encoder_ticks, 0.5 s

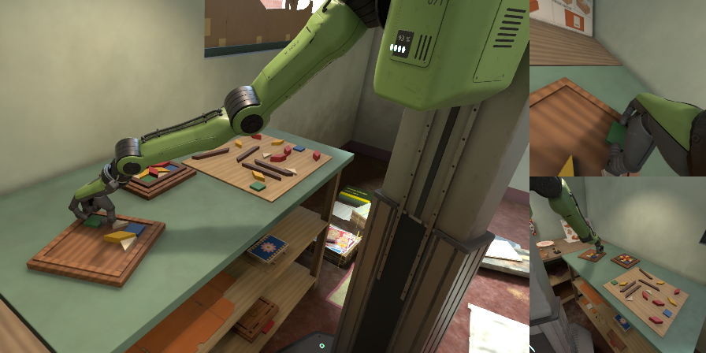R joints 29 23 40 -38 36, 585 -446 25, 2 2 -100, 75 -66 1, 21, tips 17 22 106, 17 71 108, 6 44 64, -10 42 57. Torso joints 870. Base. Camera 631 362 572, -50 -73 -47, -85 52 9
2375,2306,2506,1610,2462,21,17,22,106,17,71,108,6,44,64,-10,42,57,870,0,0,2048

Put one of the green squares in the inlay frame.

2375,2305,2504,1611,2461,24,16,19,106,16,74,108,6,44,64,-10,42,58,870,0,0,2048
